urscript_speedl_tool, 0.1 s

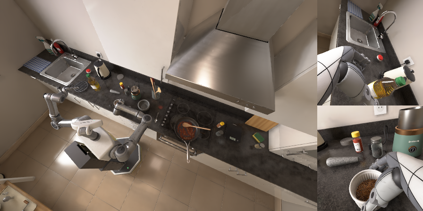R -475 1304 702, -55 74 39, 58 0 82, 98, tips 9 -9 133, 25 110 136, 6 100 136, -11 98 131. L -858 1039 759, 56 37 74, 83 -32 -46, 104, tips 9 10 133, 25 -112 135, 6 -113 135, -11 -113 131. Base. Camera 1338, 2 89 46, 100 -2 0

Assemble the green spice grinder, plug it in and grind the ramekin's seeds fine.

speedl(in_tool([0.000, 0.000, 0.000, 0.00, 0.00, 0.00]), a=5) # right
rq_move(115) # right
set_thumb([0.010, 0.151, 0.002]) # right
set_index([-0.001, -0.077, 0.005]) # right
set_middle([0.002, -0.040, 0.001]) # right
set_ring([0.000, 0.000, 0.000]) # right
speedl(in_tool([0.000, 0.000, 0.000, 0.00, 0.00, 0.00]), a=5) # left
rq_move(0) # left
set_thumb([0.000, 0.000, 0.000]) # left
set_index([0.000, 0.000, 0.000]) # left
set_middle([0.000, 0.000, 0.000]) # left
set_ring([0.000, 0.000, 0.000]) # left
set_base([0.000, 0.000, 0.00])
